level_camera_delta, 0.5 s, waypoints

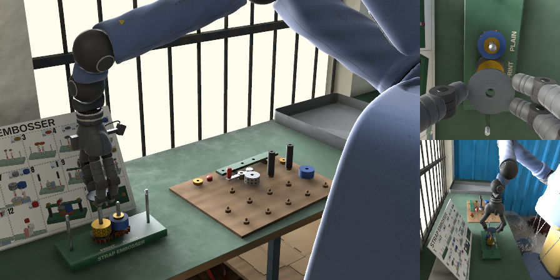R -269 602 1084, 0 100 0, 58 0 -81, 48, tips 0 -37 177, 15 34 178, -15 34 178. Camera 1581, 0 40 92, 100 0 0

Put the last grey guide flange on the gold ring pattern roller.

R501559499500501500485t500505499i500497499m500496499
